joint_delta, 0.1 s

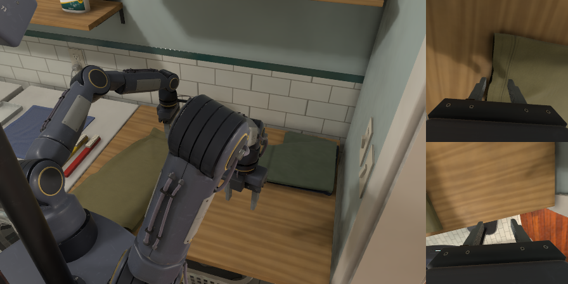R joints -23 20 -14 112 -18 54 9, 402 -176 201, -1 0 -100, 21 -98 0, 60. L joints 21 68 21 45 -40 72 -63, 634 328 39, -6 -3 -100, -91 -42 7, 48. Torso joints 593. Base. Camera -135 -528 927, 59 49 -64, 64 -77 -1

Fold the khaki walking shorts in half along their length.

L500460494541505492545500 B500500500
